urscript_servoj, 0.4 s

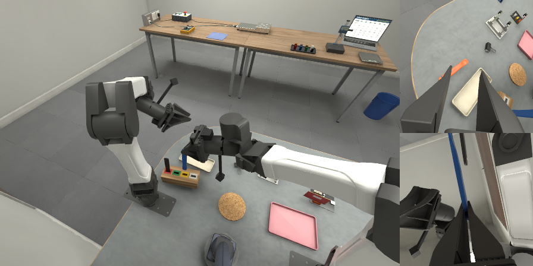R joints 67 12 109 -14 62 -3, 194 205 177, -9 96 -27, -99 -7 9, 5. L joints -28 2 114 76 36 95, 356 271 178, 26 -77 -58, -82 -49 28, 40. Camera -88 31 643, 61 26 -75, 39 -92 0
servoj([1.1640, 0.2075, 1.9085, -0.2377, 1.0876, -0.0527]) # right
rq_move(239) # right
servoj([-0.4826, 0.0300, 1.9926, 1.3337, 0.6350, 1.6599]) # left
rq_move(120) # left

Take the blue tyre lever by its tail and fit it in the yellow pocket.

servoj([1.1769, 0.2109, 1.8961, -0.2130, 1.0649, -0.1081]) # right
rq_move(254) # right
